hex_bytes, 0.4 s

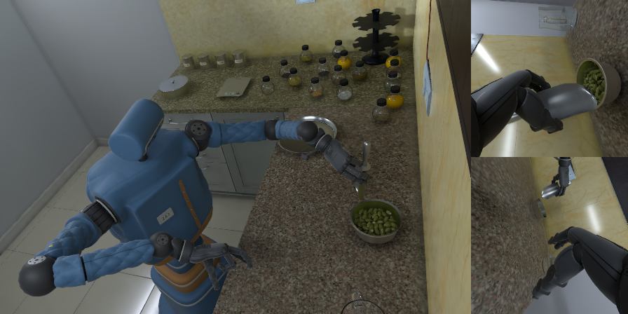R -220 889 586, 40 81 -42, 89 -24 39, 96, tips 17 -10 123, 29 104 124, 6 104 125, -13 40 66. L 220 852 871, 78 61 -10, -2 19 98, 59, tips 16 -6 124, 27 -83 125, 6 -80 124, -14 -43 56. Camera 1900, -15 62 77, 97 23 0

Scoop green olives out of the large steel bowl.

8008008008008008000008008008008008008008008008008008008007956CA8C95036A96A789B8167FD809800800800800800800800800800
